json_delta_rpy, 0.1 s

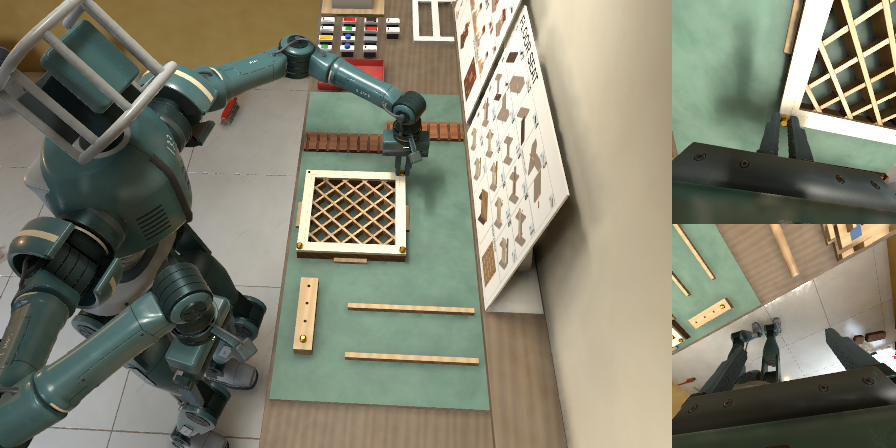R 360 -298 1188, 0 0 -100, 0 -100 0, 110. L 502 435 913, -1 0 -100, -97 -24 1, 13. Base. Camera 682 -624 2057, -20 58 -79, 95 30 -2

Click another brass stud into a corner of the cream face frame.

{"left": {"position": {"x": -0.1, "y": 0.2, "z": -2.1}, "grip": 0.00}}
